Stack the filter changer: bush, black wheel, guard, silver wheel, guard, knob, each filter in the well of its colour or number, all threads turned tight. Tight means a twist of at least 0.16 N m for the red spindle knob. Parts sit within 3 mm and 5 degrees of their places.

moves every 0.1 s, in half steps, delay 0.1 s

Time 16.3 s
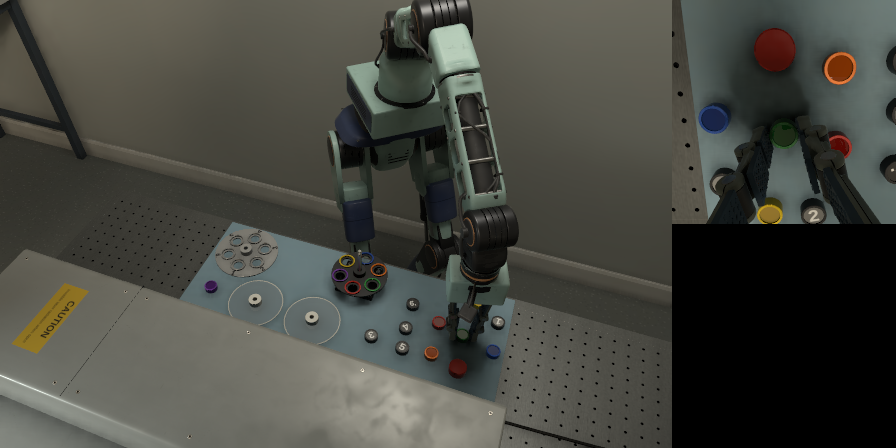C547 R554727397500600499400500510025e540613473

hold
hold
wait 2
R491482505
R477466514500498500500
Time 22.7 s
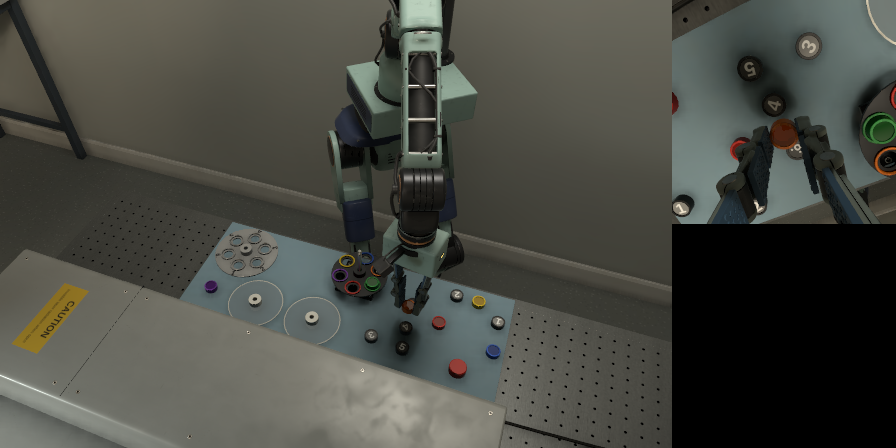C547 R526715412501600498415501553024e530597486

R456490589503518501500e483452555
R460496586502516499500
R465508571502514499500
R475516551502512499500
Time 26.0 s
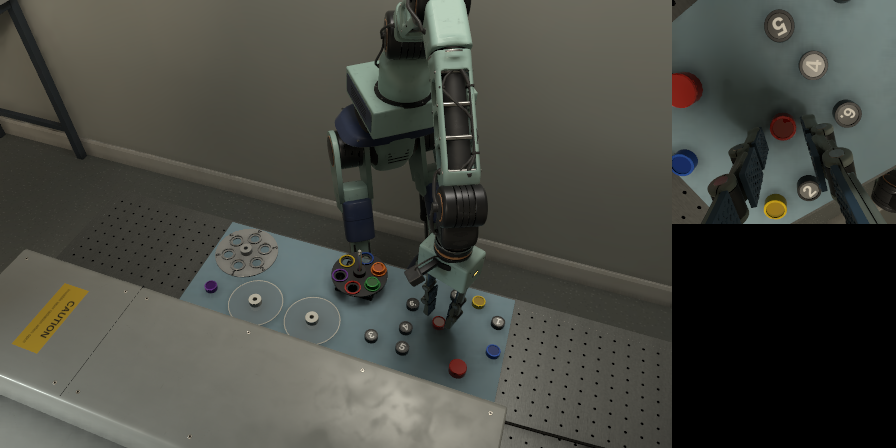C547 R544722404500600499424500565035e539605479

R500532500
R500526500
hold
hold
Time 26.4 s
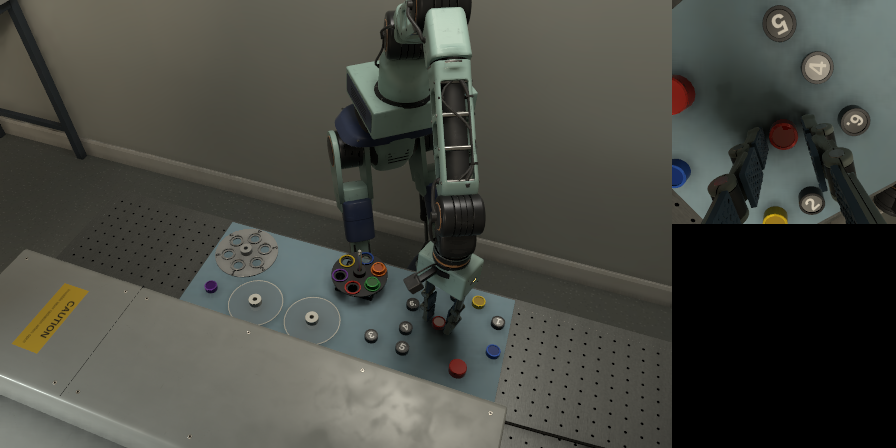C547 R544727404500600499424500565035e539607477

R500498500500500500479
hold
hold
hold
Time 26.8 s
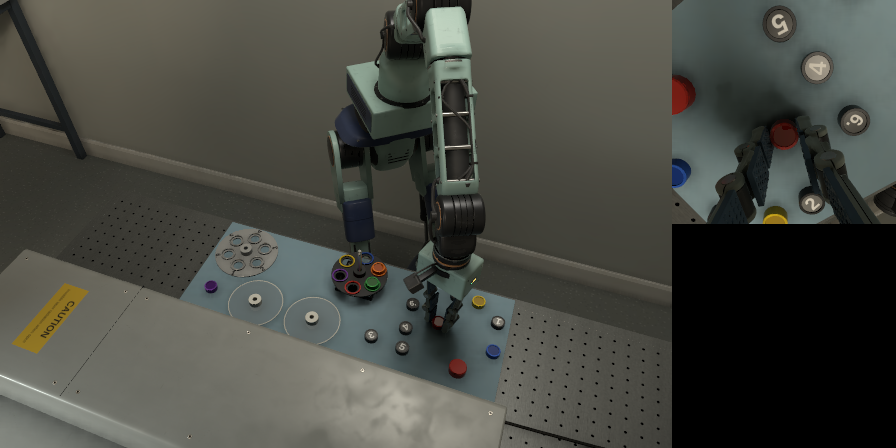C547 R544727404500600499424500565025e539607477

hold
hold
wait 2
R494480502
R483460506
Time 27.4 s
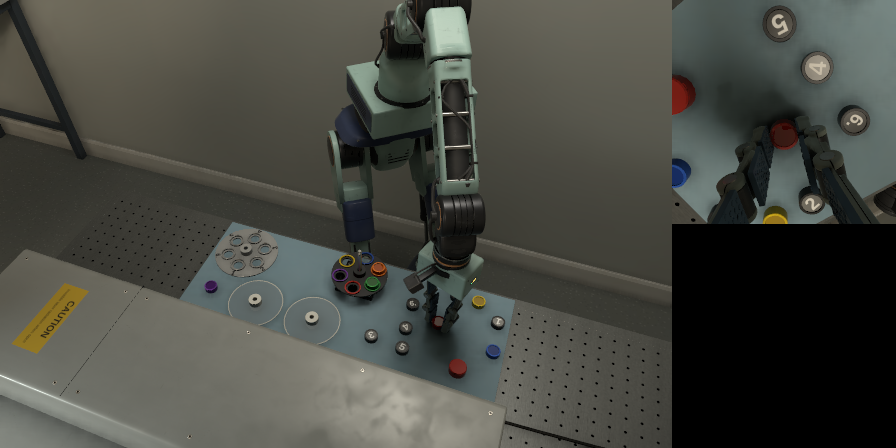C547 R543727404500600499424500565024e539606478

R459452516
R438456528
R422466533
R417474537
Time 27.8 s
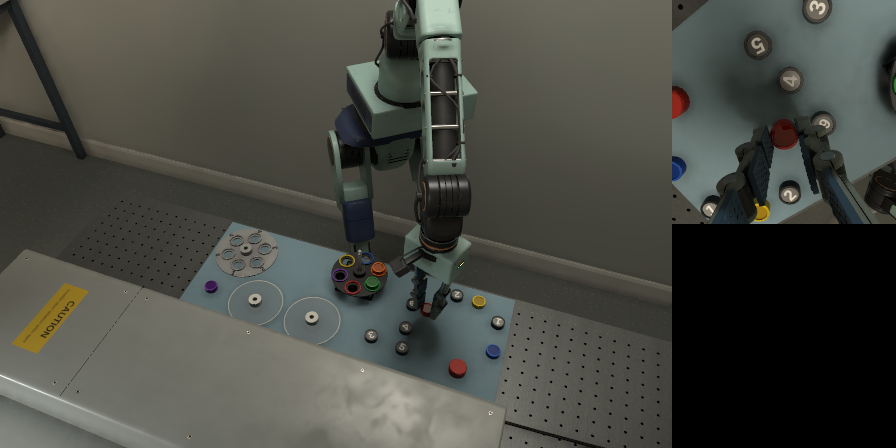C547 R533717409500600499424501565024e534598484

R417482537
R419488534
R415494536
R419502536
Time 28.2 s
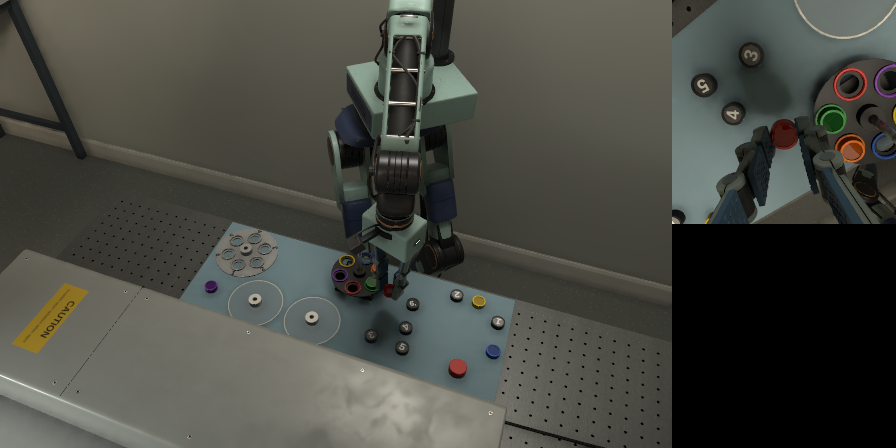C547 R518713415500600499424501565024e528595489

R434512529e464496512
R452520521
R476516510
R492506503
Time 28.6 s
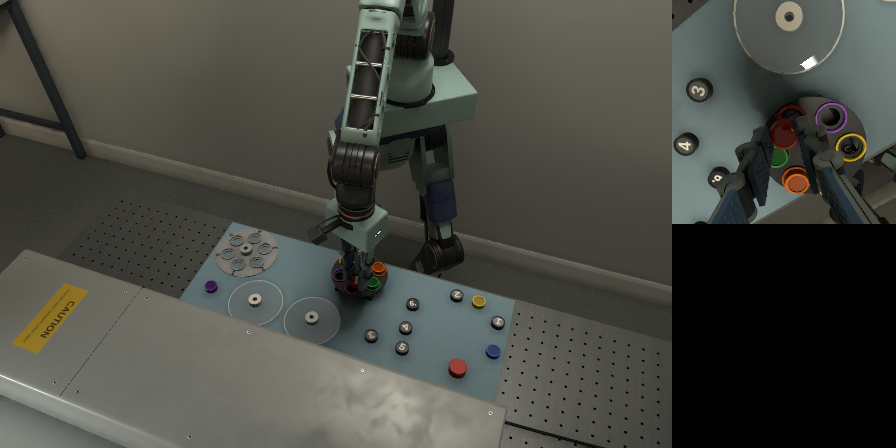C547 R503716422500600499424501565024e520594491

hold
hold
R500508500
R500516500
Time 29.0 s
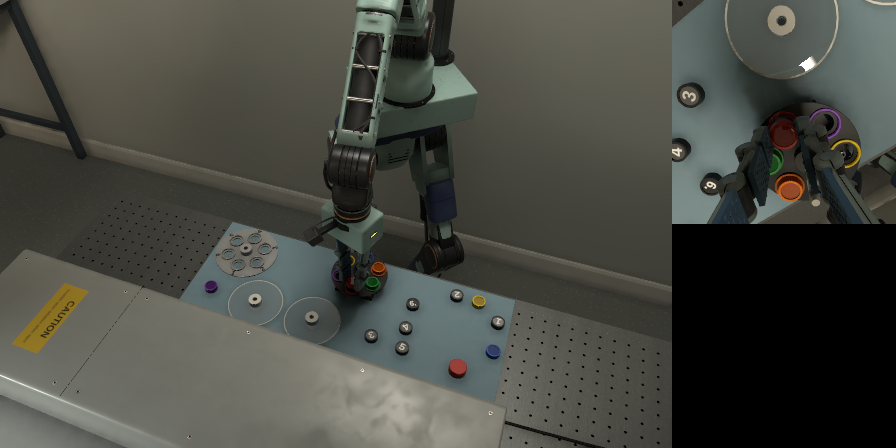C547 R502716422500600499424500565024e520594491

R500518500
R500514500500500500510
R501508502
hold
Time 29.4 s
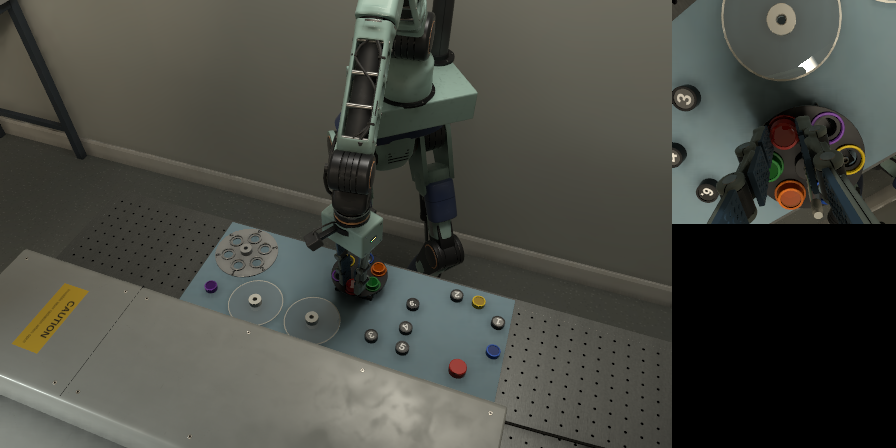C547 R502719422500600499424500565027e519595489

R500500500
hold
hold
R487484500500504500500
R469470502500508500500
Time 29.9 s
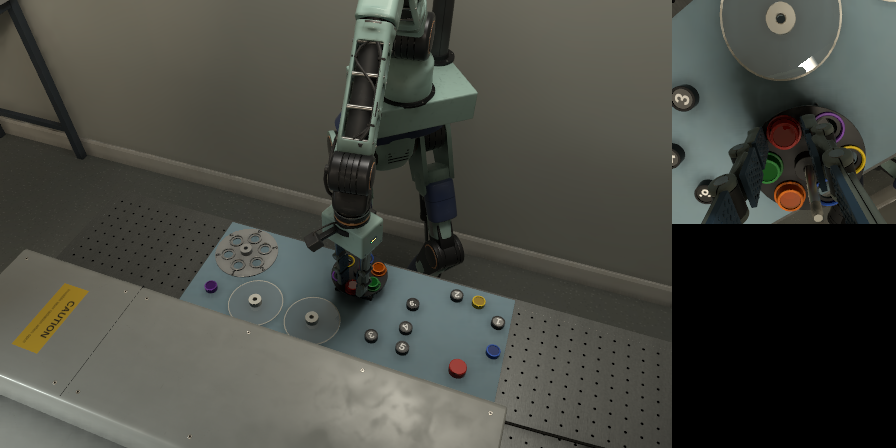C547 R502720422500600499424500565035e519595490

R439472506500512500500
R414486508500516500500
R403496508499516498500
R399500507500516500500
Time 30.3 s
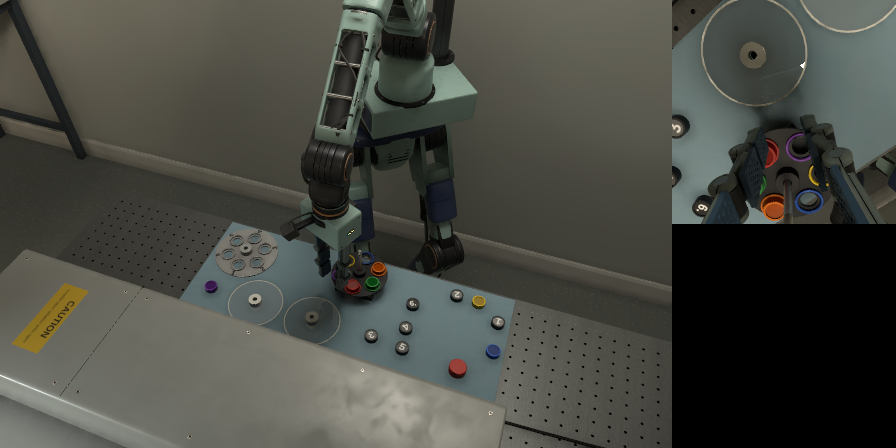C547 R490715423500600499430500572035e515595491

R401502508500516500500
R401504508500516500500
R400506509500516500500
R401508508499516503500
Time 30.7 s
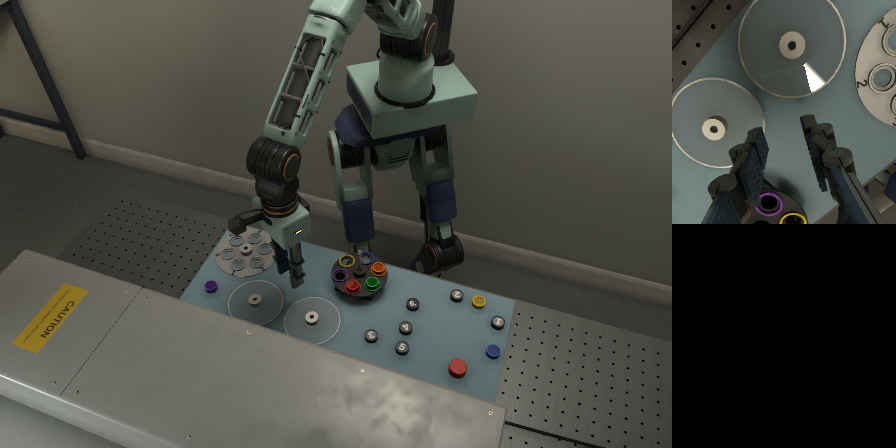C547 R466715425501600499440501580035e503601490

R401510508499516503500
R403512508500516500500
R403514508500516500500
R407518506499516503500
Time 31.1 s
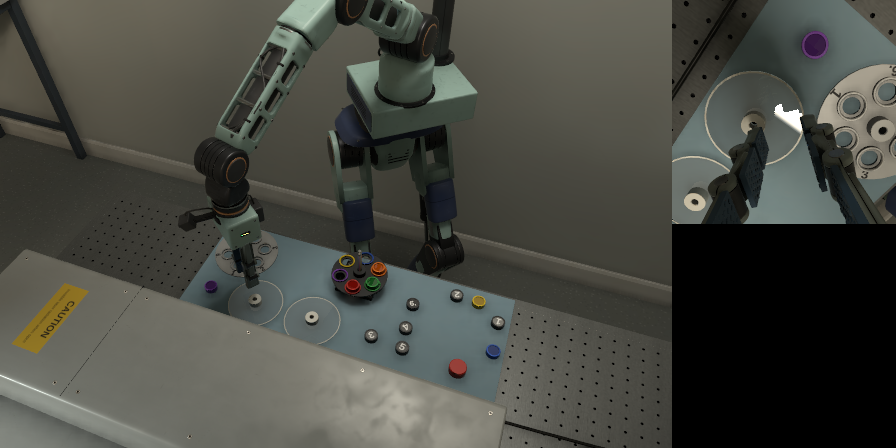C547 R447717427500600499449501586035e495608489

R420520508499514503500
R442522505500510500500
R469514502500506500500
hold
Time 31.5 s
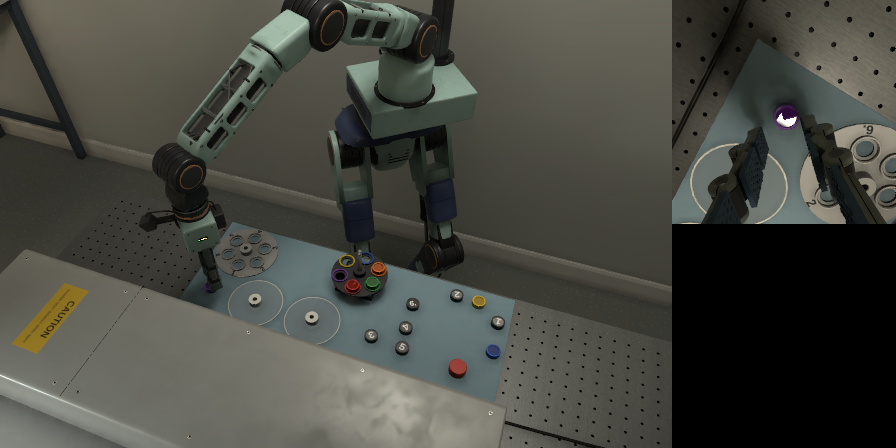C547 R429722428501600500459501591035e485620488

hold
hold
R500520500
R501534502
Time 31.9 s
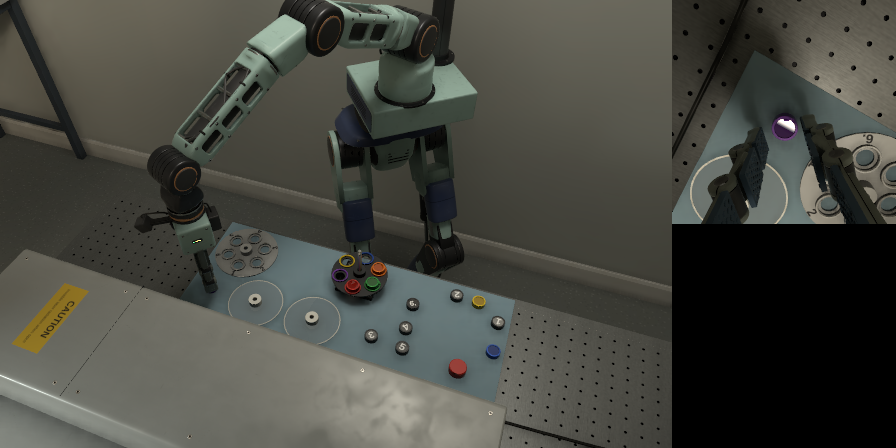C547 R429722428500600499459501591035e485620487

R501528502
R500508500
hold
R500500500498500501479
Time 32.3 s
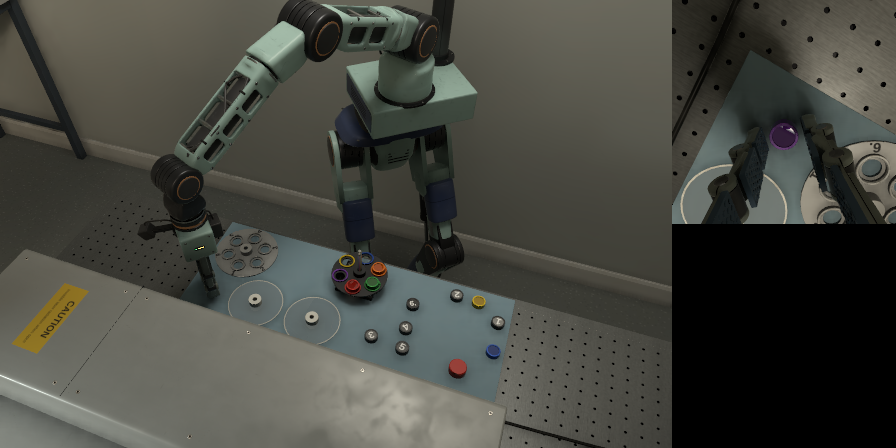C547 R429727428500600499459501591035e485622487

hold
hold
hold
hold
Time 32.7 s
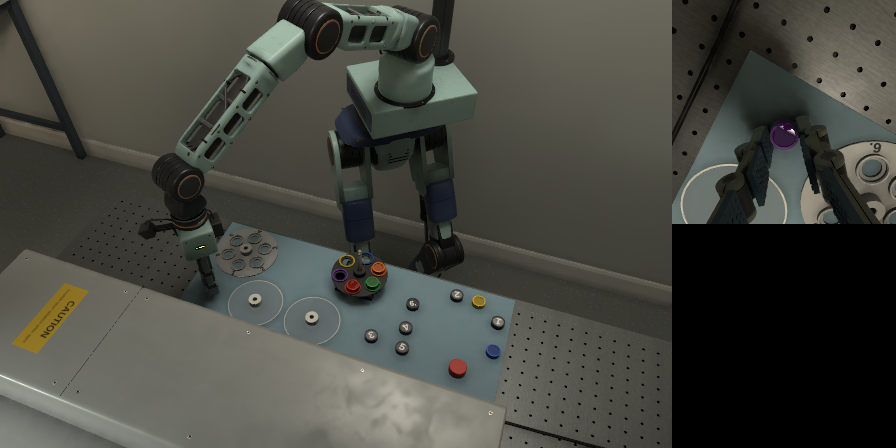C547 R429727429500600499459501591025e485621487

hold
hold
hold
R515482499500506500500
R534466501500512500500
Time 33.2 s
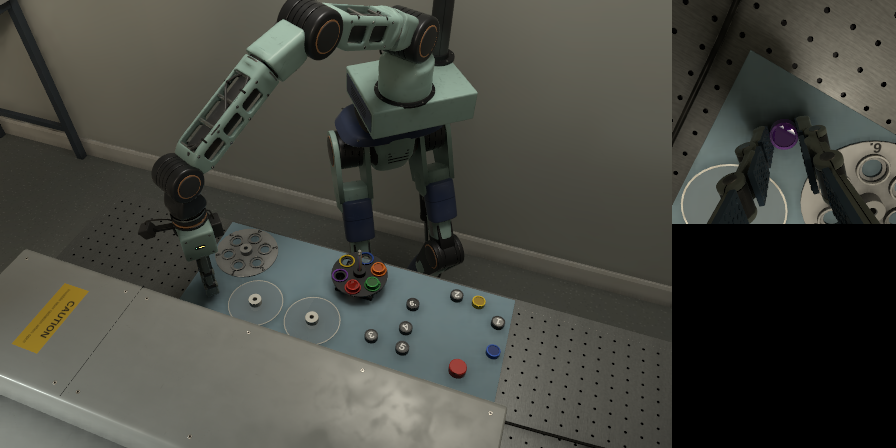C547 R430726428500600498461501592024e486620488

R564462501503518501500
R590470503502520499500
R604478502502522499500e560438509
R607482504502522499500
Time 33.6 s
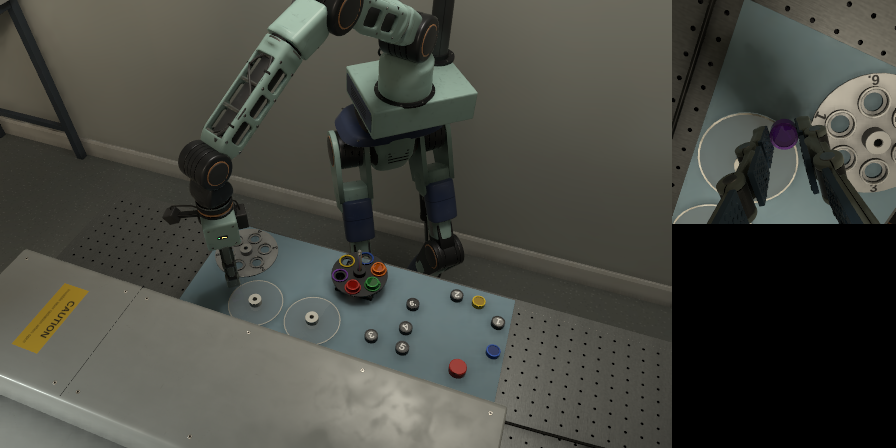C547 R447719429499600499474501597024e497607489

R604486502502522499500
R604488502501522497500
R606490502499522498500
R604492502500522500500
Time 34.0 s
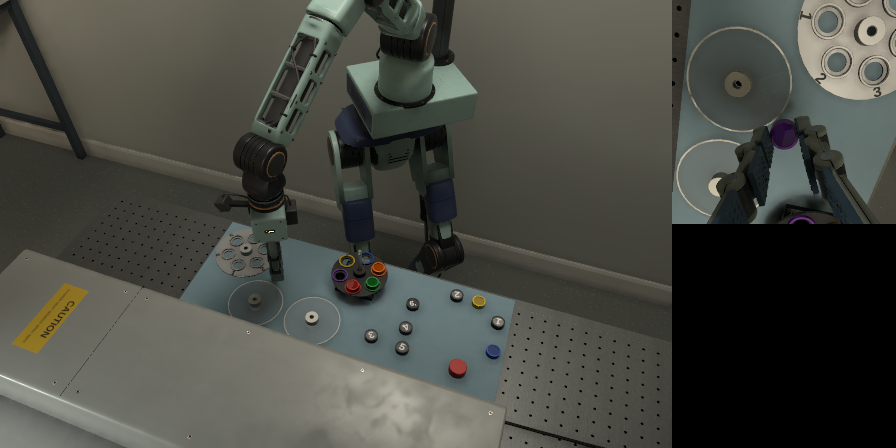C547 R470716429499600499491501600024e511597491

R607494504502522499500
R602498503502522499500
R584502503500518500500
R566506503499514498500
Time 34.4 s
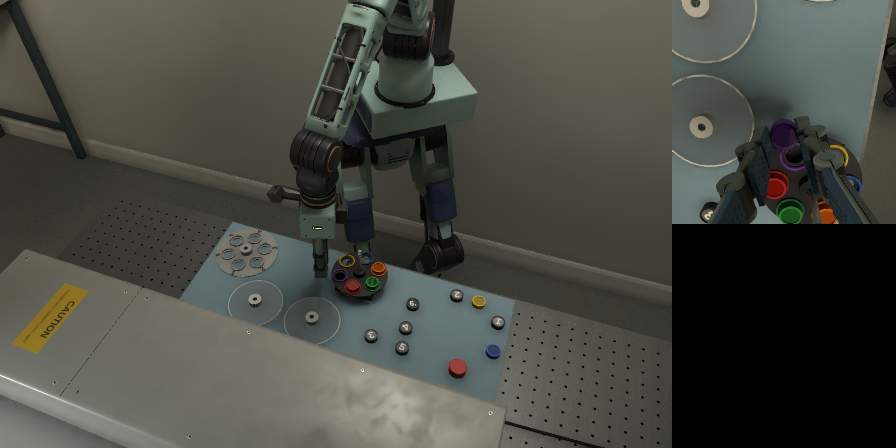C547 R491716430498600499507501600024e524592492

R536504500
hold
R500500500
hold
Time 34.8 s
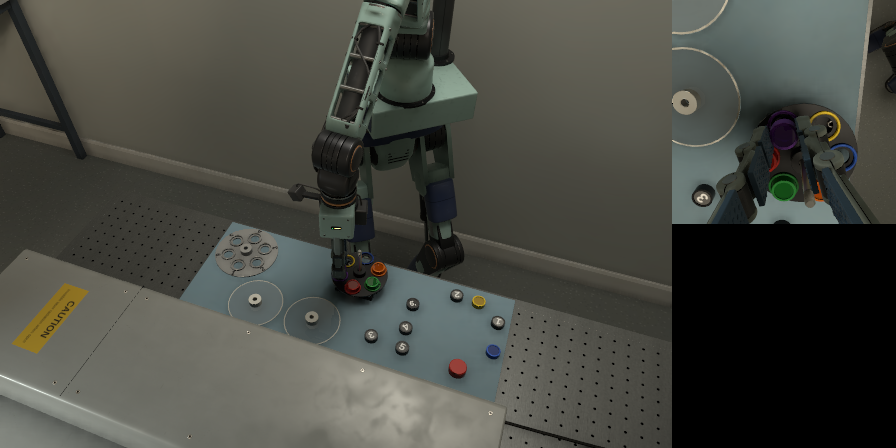C547 R496716430499600499510501600024e526591493

R500502500
R499510498
R499516498
R500518500
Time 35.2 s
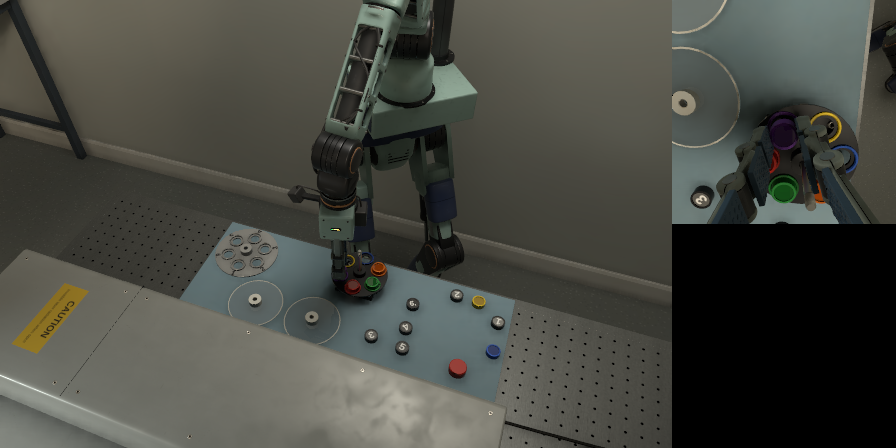C547 R496718430499600499510501600024e526592492

R500514500500502500510
R500508500
R500502500500500500500
R500500500
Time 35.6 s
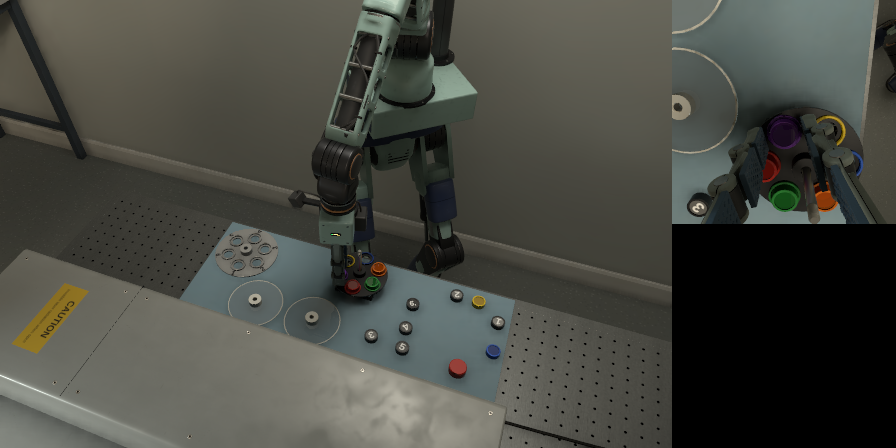C547 R496720430499600499510501599035e525593491

hold
hold
R502476499500496500500
R506448500500490500500
R520426504500484500500
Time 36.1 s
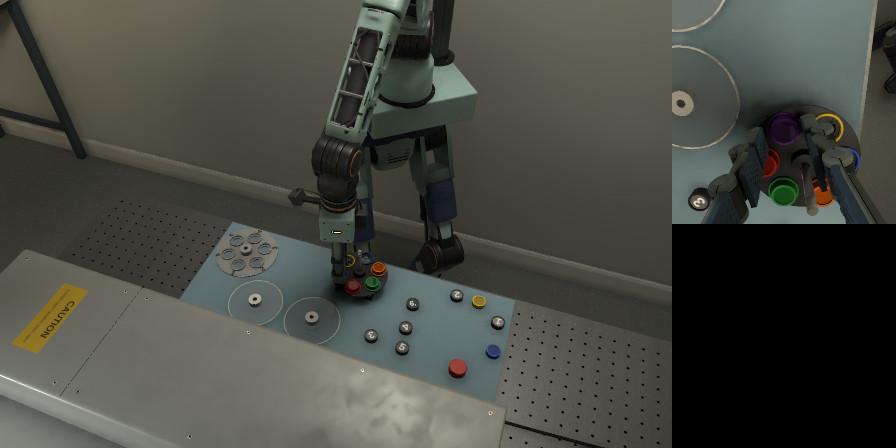C547 R497715430500600499507501600035e526591493

R538418506500482500500
R563426506500482500500
R582444504502480499500
R595468499502480499500
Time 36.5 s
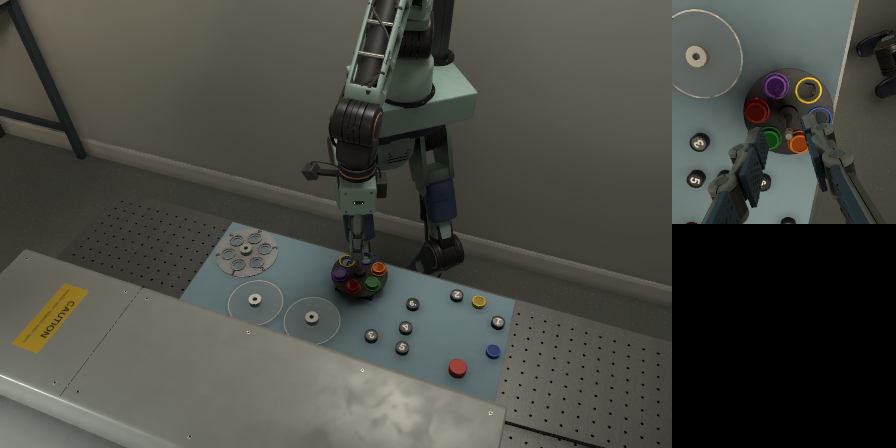C547 R507701431500600499495501600035e530584501

R600484495500480500500
R599498493500482500500
R601508486502480499500
R599518481502480499500
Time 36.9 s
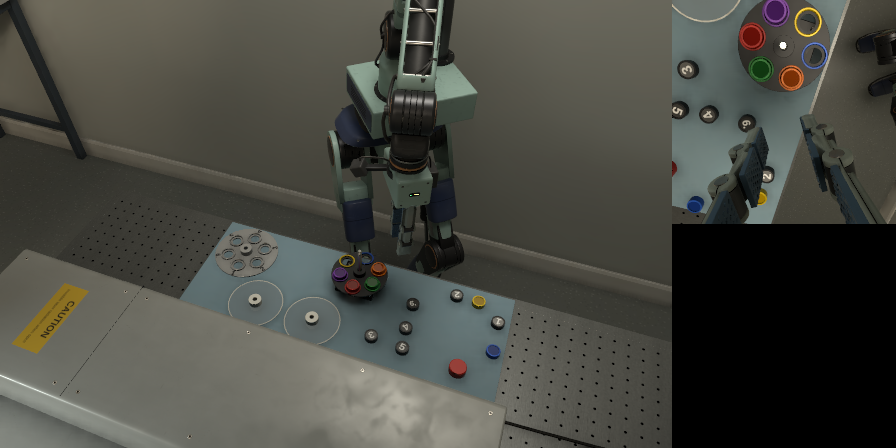C547 R528698430499600499480501598035e537582505

R599524474500480500500
R595528469500482500500e523522469
R590534467499482498500e523528462
R584544463499480498500
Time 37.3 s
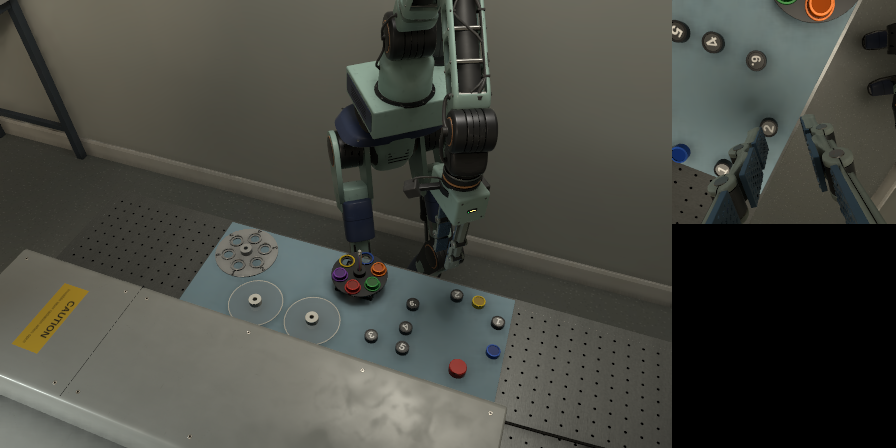C547 R549703424499600500466500594035e544585500

R579548465499480498500
R560548471499484498500
R539544478497488499500
R517528488
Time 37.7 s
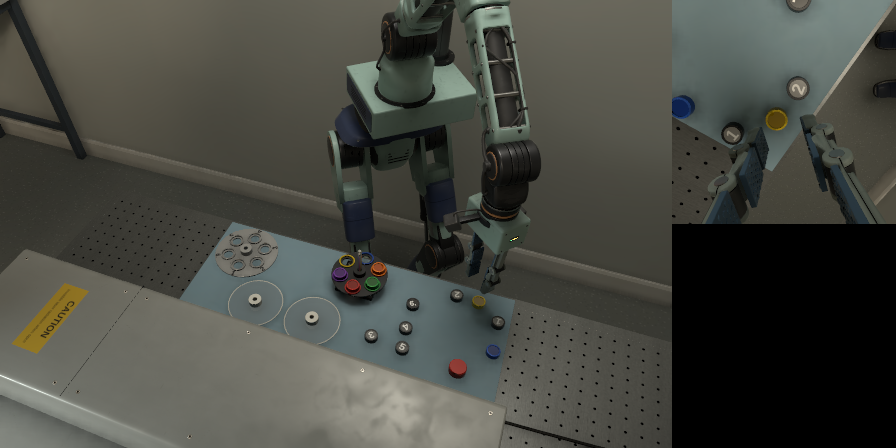C547 R565714417500600500453500588035e551595489

hold
R500498500500500500500
hold
R500500500
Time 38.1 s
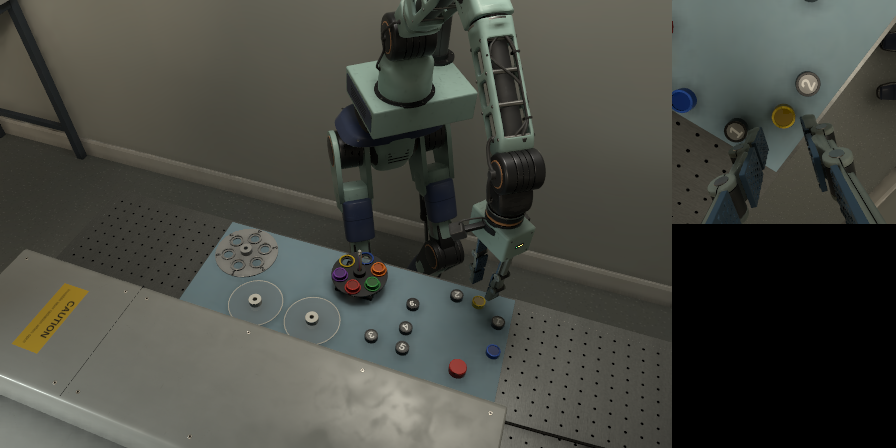C547 R566716416500600499452500588035e552596488

R498504501500498500500
R501518504500488500500
R504536505500480500500
R503544503499486498500
